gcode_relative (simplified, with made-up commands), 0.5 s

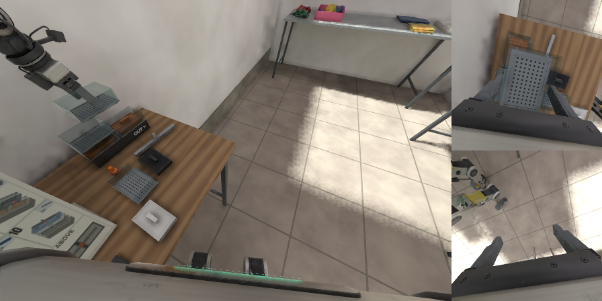R 259 -390 283, 0 0 -100, 86 -51 0, 103. L 491 476 242, 23 -10 -97, -39 -92 0, 89. Base. Head 5 52. Camera 115 7 513, 61 5 -79, 9 -100 0

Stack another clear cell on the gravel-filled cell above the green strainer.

T2 G91 G1 X-5.2 Y7.4 Z-39.7 A-0.1 B0.1 C-0.6 S79.4
